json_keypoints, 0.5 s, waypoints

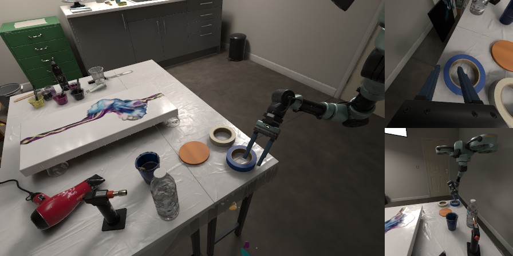R 344 75 776, 31 62 -72, 89 -45 0, 44. Camera 430 580 1349, 19 -73 -66, -97 -22 -4
{"arm": {"points": [306.1, 1.1, 863.1, 315.2, 89.4, 776.4, 371.8, 60.6, 776.2]}}

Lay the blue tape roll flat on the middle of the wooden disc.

{"arm": {"points": [308.2, 4.3, 848.2, 317.2, 92.5, 761.4, 373.9, 63.7, 761.3]}}
